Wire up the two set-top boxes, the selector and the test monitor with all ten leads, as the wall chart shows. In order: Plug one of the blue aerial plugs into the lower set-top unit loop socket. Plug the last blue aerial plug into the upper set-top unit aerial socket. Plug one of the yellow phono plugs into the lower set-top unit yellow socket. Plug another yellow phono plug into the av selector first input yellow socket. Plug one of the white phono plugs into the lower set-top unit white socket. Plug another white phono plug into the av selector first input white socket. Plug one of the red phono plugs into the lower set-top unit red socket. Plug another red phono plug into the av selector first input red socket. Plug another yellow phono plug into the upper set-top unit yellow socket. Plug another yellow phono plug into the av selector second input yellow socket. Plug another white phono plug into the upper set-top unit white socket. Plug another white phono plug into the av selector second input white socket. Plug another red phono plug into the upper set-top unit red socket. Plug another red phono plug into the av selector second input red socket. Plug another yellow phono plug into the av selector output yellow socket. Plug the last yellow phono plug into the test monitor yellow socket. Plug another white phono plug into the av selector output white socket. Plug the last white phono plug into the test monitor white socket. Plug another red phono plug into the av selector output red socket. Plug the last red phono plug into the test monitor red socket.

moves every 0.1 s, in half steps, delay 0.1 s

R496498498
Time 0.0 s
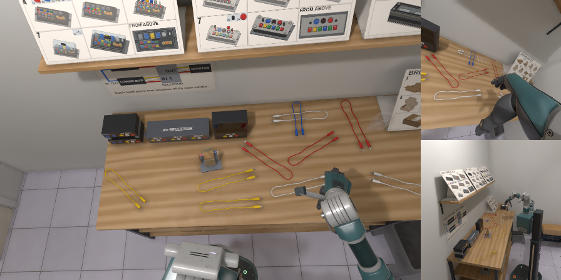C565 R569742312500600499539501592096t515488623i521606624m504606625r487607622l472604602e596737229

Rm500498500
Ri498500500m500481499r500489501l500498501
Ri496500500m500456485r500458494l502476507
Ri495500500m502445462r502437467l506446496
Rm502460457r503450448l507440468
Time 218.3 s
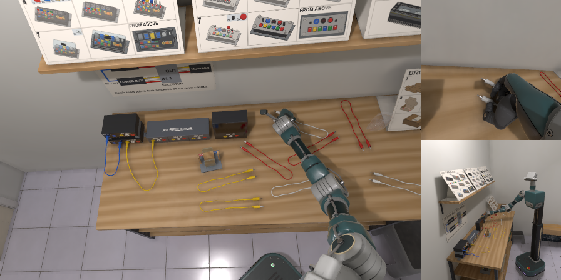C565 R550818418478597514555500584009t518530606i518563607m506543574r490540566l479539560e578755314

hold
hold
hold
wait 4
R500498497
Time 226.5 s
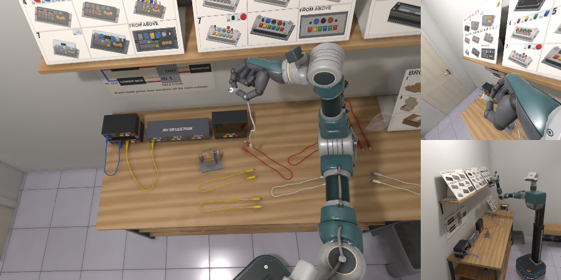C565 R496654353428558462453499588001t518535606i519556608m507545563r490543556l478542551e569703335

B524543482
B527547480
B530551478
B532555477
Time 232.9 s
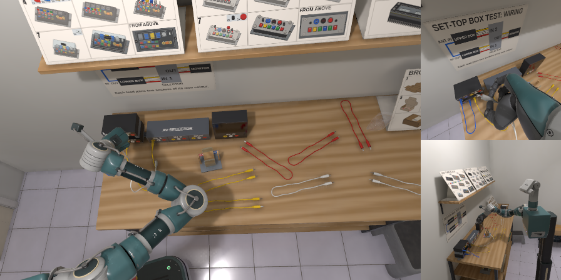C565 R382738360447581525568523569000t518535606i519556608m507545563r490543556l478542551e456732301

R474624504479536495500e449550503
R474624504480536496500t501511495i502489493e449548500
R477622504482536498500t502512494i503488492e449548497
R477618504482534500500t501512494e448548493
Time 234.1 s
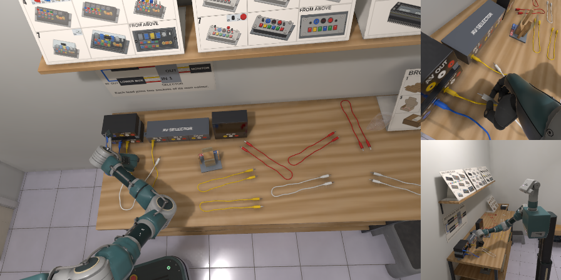C565 R373805367459588522591541504000t518535606i519556608m507545563r490543556l478542551e427756297

R499526501499506501500
R499510501t501510495i502490493
Rt501506497i502493496
R499498499t501505498i502494497
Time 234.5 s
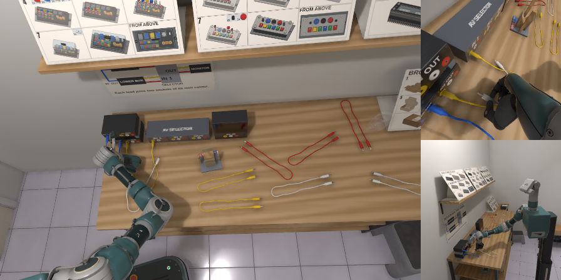C565 R373809367459588522591542501000t518535606i519556608m507545563r490543556l478542551e426757296

Ri501494496
hold
hold
R500498500
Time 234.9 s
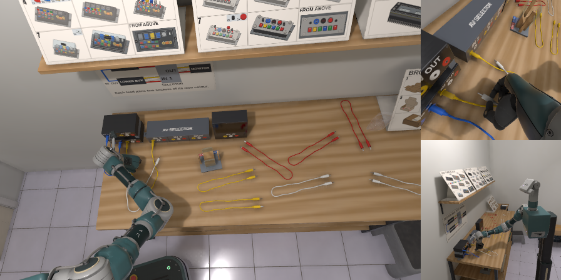C565 R373809367459588522591542501001t519535607i519556608m507545563r490543556l478542551e426757296

hold
hold
hold
R497504511
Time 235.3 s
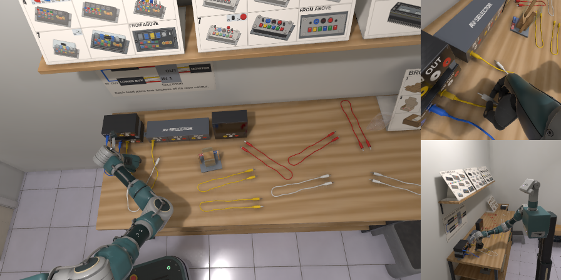C565 R373809368459588522591542501001t519535607i519556608m507545563r490543556l478542551e426757297

R494510527500498500500
R491514541501496501500
R490516546501494501500
R492512545t500506497
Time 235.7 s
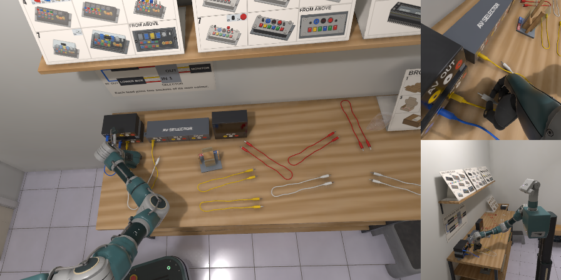C565 R371812376457588521590543504001t519535607i519556608m507545563r490543556l478542551e420755300

R497506538501498499500t500507496i501493496
R498502528t501508496i502492496
R500500518t500507497i501493496
R498500507t500505498i501495497
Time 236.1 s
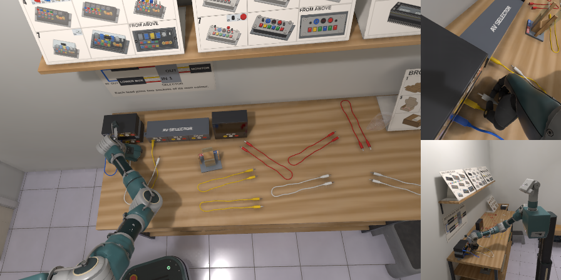C565 R371813383458588521590542505001t518535607i519556608m507545563r490543556l478542551e416752304

hold
hold
hold
R500498503500502500500
R498498507497504500500
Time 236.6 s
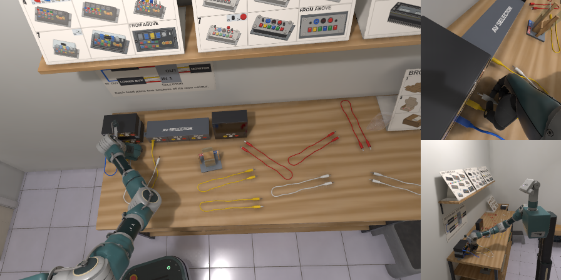C565 R371814383458588521590542505001t518535607i519556608m507545563r490543556l478542551e415752304

R498498510
R498498510
R498498510
R498498507
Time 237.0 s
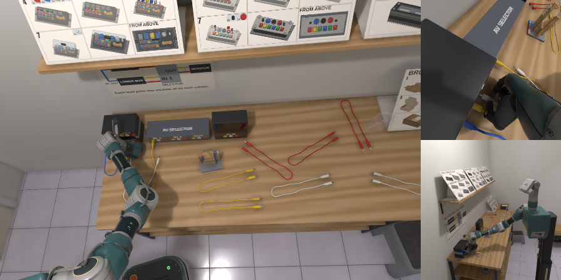C565 R371814386458588521591542503001t518535607i519556608m507545563r490543556l478542551e412750306

R498498507
R498496507
Rt501506497i501494497
Rt501507496i501493496
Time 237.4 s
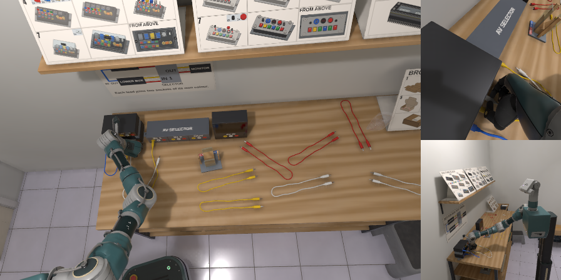C565 R371814387458588520591542503001t518535607i519556608m507545563r490543556l478542551e411749307

Rt502508496i502492495
R499498501t502509496i502491495
Rt502512494i503488493r499500501
R497496508t503519489i504482488m500500501
